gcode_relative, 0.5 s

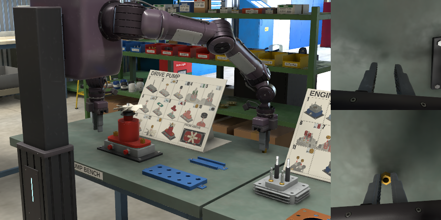R 594 -392 23, 0 0 -100, 100 2 0, 16. L 285 217 52, 0 1 -100, -22 -98 -1, 29. Base. Camera -908 -1270 574, 71 66 -23, 68 -74 -1

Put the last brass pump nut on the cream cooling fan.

T1 G91 G1 X-32.1 Y16.3 Z35.3 A-0.1 B0.0 C3.1 S11.7
